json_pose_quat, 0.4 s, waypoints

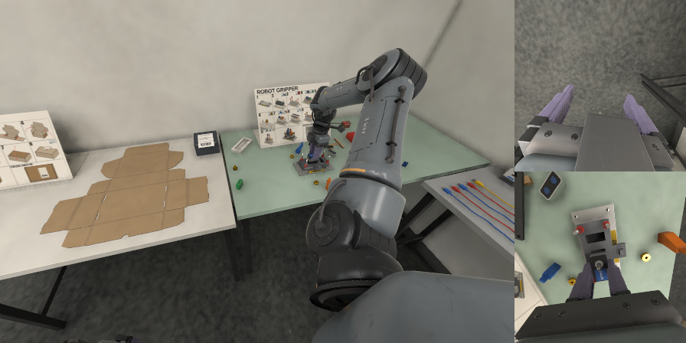R -19 -808 882, 0 0 -100, -34 94 0, 28. L 488 -49 775, 0 0 -100, 0 -100 0, 94. Base. Head -84 44. Camera 169 -82 1447, 8 -72 -69, -99 -10 0
{"right": {"position": [-0.019, -0.808, 0.882], "rotation": [0.000, -0.173, 0.985, 0.001], "gripper": 0.028}, "left": {"position": [0.488, -0.049, 0.775], "rotation": [0.000, -1.000, 0.000, 0.000], "gripper": 0.094}, "base": [0.000, 0.000, 0.000], "head": [-1.466, 0.766]}

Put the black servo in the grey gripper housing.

{"right": {"position": [-0.020, -0.808, 0.873], "gripper": 0.000}}
